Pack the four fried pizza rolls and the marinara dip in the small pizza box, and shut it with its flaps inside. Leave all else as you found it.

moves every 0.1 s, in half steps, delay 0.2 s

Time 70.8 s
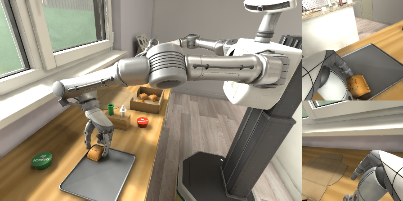C529 R486583519506571430402518510022t514524634i516578636m507547580r489544571e592536578 L459608348486594468407498537035t513485634i516413636m507453580r489456571e515527349

hold
Li500505500
Lt501498500i500506500
Lt500501500i500502500
Lt500496499i500505499m500500498r500500498
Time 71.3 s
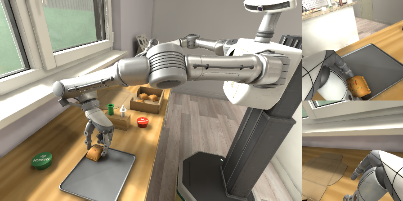C529 R486583519506571430402518510022t514524634i516578636m507547580r489544571e592536578 L459608348486594468407498537029t513481634i516418636m507453580r489456571e515527349

Lt500496499i500504499m500500496r500500497
Lt500494499i500505499r500500497
Lt500494500m500500497r500500497
Lt500495500m500500497r500500497
Lt500495500i501505500m500500497r500499497
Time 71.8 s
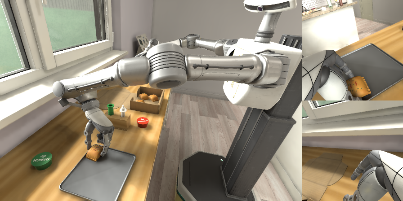C529 R486583519506571430402518510022t514524634i516578636m507547580r489544571e592536578 L459608348486594468407498537028t513481634i516420635m507453576r489456568e515527349

hold
Lt500495499i501506499m500499499
hold
hold
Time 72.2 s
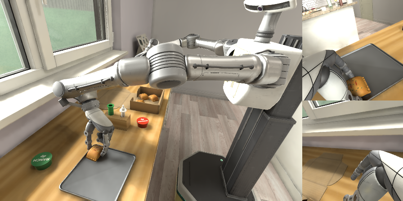C529 R486583519506571430402518510022t514524634i516578636m507547580r489544571e592536578 L459608348486594468407498537026t514480634i517421636m507453573r489455565e515527349

hold
L502492500
L502482500
L504460502t500495500
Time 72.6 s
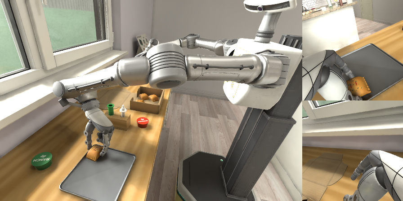C529 R486583519506571430402518510022t514524634i516578636m507547580r489544571e592536578 L459608348486594468407498537026t514479634i517422635m507452573r489455565e515527349

L509440507500502500500e502460504
L518426525502510498500
L528420544502518496500
L537424563503526494500t500495499i500505500
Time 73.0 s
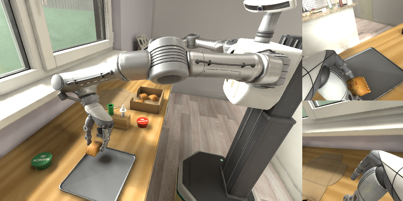C529 R486583519506571430402518510022t514524634i516578636m507547580r489544571e592536578 L461596351485594469408498540024t514478634i517422635m507452573r489455565e516517348

L542432575503530492500
L545436579503532492500
L547438580503534492500t499496499i500505499e509440531
L547438580503534492500t499496499e509438537
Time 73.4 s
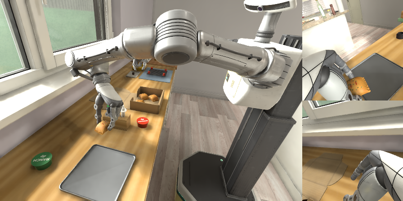C529 R486583519506571430402518510022t514524634i516578636m507547580r489544571e592536578 L469581366483595475419501559023t514477634i516423636m507452573r489455565e519504348

L547440582503534492500t499495499i500506499e507450538
L549454582503534492500t500494499e508454544
L549472584503534492500t499495499e506458552
L547496586505536492500t499495499i501505499e499476554
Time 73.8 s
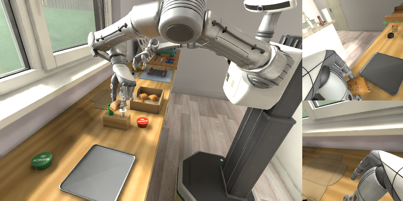C529 R486583519506571430402518510022t514524634i516578636m507547580r489544571e592536578 L477571381482596480434503575023t514477634i516424635m507452573r489455565e522491355

L547516586505536492500t499495499e492496553
L549530584505536492500t499495499e488508553
L549536584505536492500t499495500
L547536582505536492500t499495500
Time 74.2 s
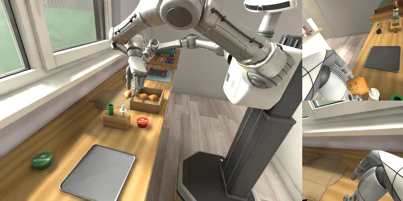C529 R486583519506571430402518510022t514524634i516578636m507547580r489544571e592536578 L489572403484598489460504592022t514477633i516424635m507452573r489455565e522488366

L547538584505536492500t499495500
L549538584505536492500t499495499
L549538584505536494500t498495499
L545534581503534494500t498495499
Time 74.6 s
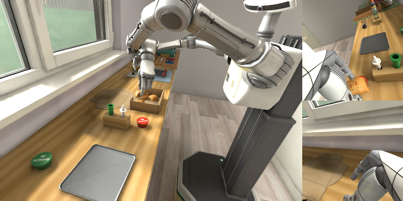C529 R486583519506571430402518510022t514524634i516578636m507547580r489544571e592536578 L499581422488599495486503599022t514477634i516424635m507452573r489455565e519492379

L542532573503532494500t498496499e500518566
L533524553504524496500t498496499
L521514534504516496500t498496499
L511506515504508498500t498495499
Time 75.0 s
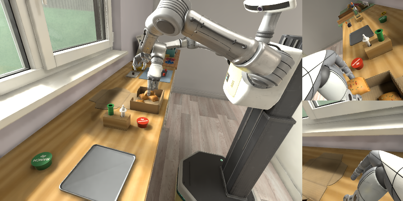C529 R486583519506571430402518510022t514524634i516578636m507547580r489544571e592536578 L507588436491600499507502600022t514477634i517425635m507452573r489455565e519495392

Lt498495499
Lt498495499
Lt498495499
Lt498495499
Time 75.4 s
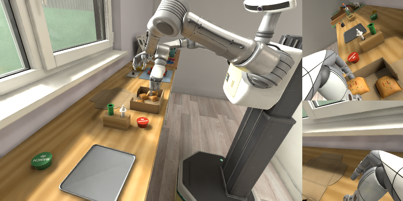C529 R486583519506571430402518510022t514524634i516578636m507547580r489544571e592536578 L509589440492600501513500599022t514477634i517425635m507452573r489455565e519496393

Lt498495499
L502498496t498495499
Lt498495499
L502498496t498495499
Lt498495499
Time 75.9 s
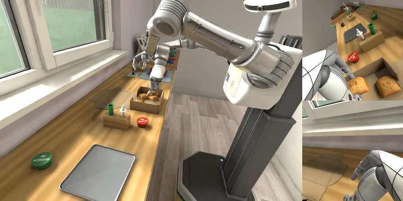C529 R486583519506571430402518510022t514524634i516578636m507547580r489544571e592536578 L509589440492600501512500599021t514476634i517425635m507452573r489455565e519496393

Lt498495499
Lt498496499
L500506496t498496499
L500520496t498496499
L500540496t498495499
L498560496t498495499
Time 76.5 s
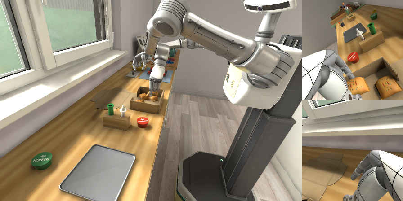C529 R486583519506571430402518510022t514524634i516578636m507547580r489544571e592536578 L509592439492600501512500599021t514476634i517425635m507452573r489455565e519497393

L498566496t498495499
L500556496t498495499
L502538496t498496499
L504522498t498496499
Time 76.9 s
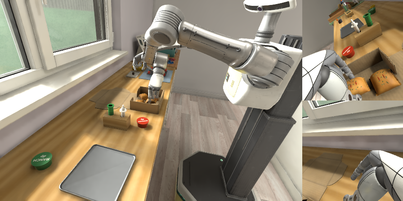C529 R486583519506571430402518510022t514524634i516578636m507547580r489544571e592536578 L508605439492600501512500599021t514476634i517425635m507452573r489455565e516506396

L504512498t498496499
L502504498t498495500
Lt498495500
Lt498495499
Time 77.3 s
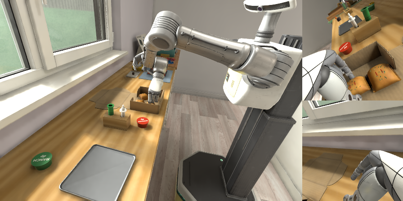C529 R486583519506571430402518510022t514524634i516578636m507547580r489544571e592536578 L508608439492600501512500599021t514476634i517425635m507452573r489455565e516508397

Lt498495499
Lt499498500i500502500
Lt500500501i500501500
Lt500501500i500499500
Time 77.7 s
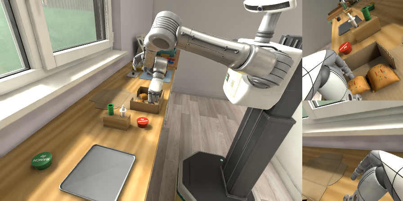C529 R486583519506571430402518510022t514524634i516578636m507547580r489544571e592536578 L508608439492600501512500599022t514477634i516424635m507452573r489455565e516508397

hold
Lt500501500i500499500
Lt500501500i500499500
Lt499505500i500495500
Li500494500m500501503r500501503
Lm500501505r500501505
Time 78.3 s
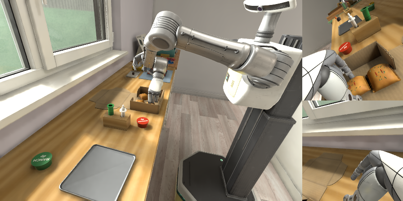C529 R486583519506571430402518510022t514524634i516578636m507547580r489544571e592536578 L508608439492600501512500599026t514480634i516421635m507452573r489455565e516508397

Lm500500505r500501505
Li500499500m500500504r500500503
Lr500500502
hold
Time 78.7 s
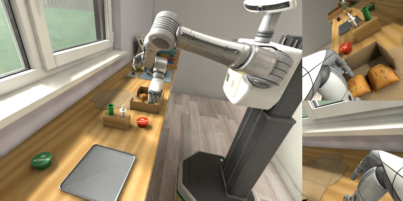C529 R486583519506571430402518510022t514524634i516578636m507547580r489544571e592536578 L508608439492600501512500599031t513483634i516417635m507453578r489457570e516508397

L502498500
L502496500
L502492500
L502480500
L502462500
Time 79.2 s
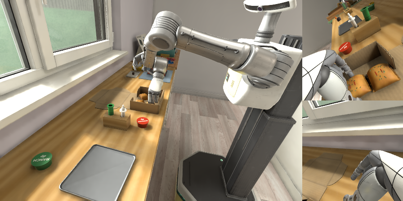C529 R486583519506571430402518510022t514524634i516578636m507547580r489544571e592536578 L508607439492600501512500599032t513483634i516416635m507453580r489457571e516508397

L501446492500502502500
L502438480500504504500e510450477
L502444458503508508500
L504458433505514514500
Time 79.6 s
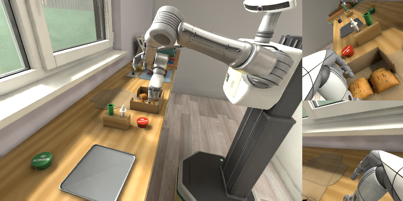C529 R486583519506571430402518510022t514524634i516578636m507547580r489544571e592536578 L508599439491600501513500599032t513483634i516416635m507453580r489457571e518500393

L503472413508518519500
L501486398508520523500
L503494389508522525500
L505496387508524525500
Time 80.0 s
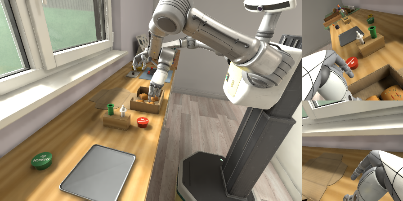C529 R486583519506571430402518510022t514524634i516578636m507547580r489544571e592536578 L508591421478597509527497596032t513483634i516416635m507453580r489456571e520490377

L503496393508522523500e524478406
L504496401506520522500
L503498421503516518500
L502498448503510512500
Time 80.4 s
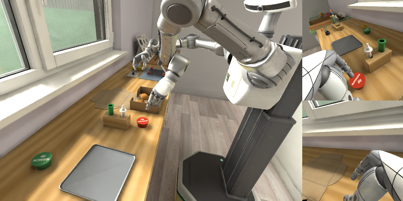C529 R486583519506571430402518510022t514524634i516578636m507547580r489544571e592536578 L508590399464591521543497590032t513483634i516416635m507453580r489456571e525485355

L501498470500504506500
L501498488
L502500496500500502500
hold
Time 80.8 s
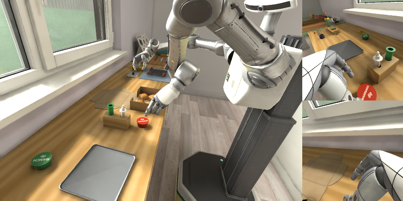C529 R486583519506571430402518510022t514524634i516578636m507547580r489544571e592536578 L508590392460589524548498588032t513483634i516416635m507453580r489456571e528485347

hold
hold
L494512502t500503500i500496500
L485528507498500498500t499506500i500493500
